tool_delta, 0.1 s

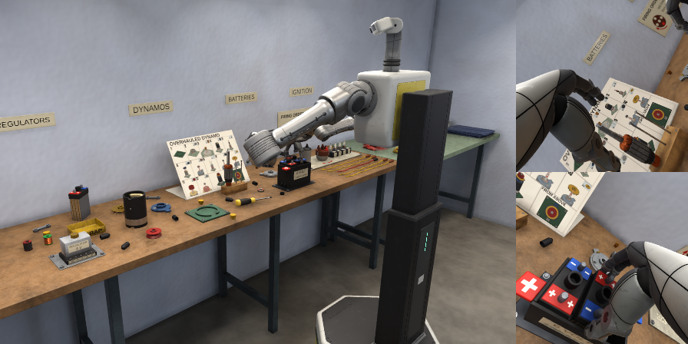R 194 596 2106, 0 100 0, -68 0 73, 78, tips 11 2 134, 26 96 135, 7 97 136, -11 47 60. L -36 497 1882, -50 72 48, 4 57 -82, 93, tips 10 4 134, 26 -106 135, 7 -106 135, -11 -44 71. Base. Camera 1538, 0 30 95, 100 -1 0

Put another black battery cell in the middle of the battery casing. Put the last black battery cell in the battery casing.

R500499507500500500501t500499500i500501500m500501500r500500500 L500500499500500500501t500500500i500500500m500500500r500500500 B500500500
